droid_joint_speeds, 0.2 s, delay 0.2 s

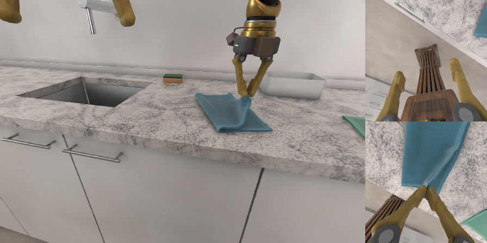R joints 143 22 -11 106 -18 -34 16, 434 -396 1080, 0 0 -100, -39 -92 0, 2. L joints 122 2 75 83 123 82 -105, 426 -59 1226, 0 0 -100, 0 -100 0, 100. Torso joints 534. Camera 169 -47 1206, 76 -46 -47, -52 -86 1

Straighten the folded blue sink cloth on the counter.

[0.05, -0.17, 0.19, -0.26, 0.14, -0.37, 0.08, 1.00, 0.00, 0.00, 0.00, -0.01, 0.00, 0.00, -0.01, 0.00, 0.000]
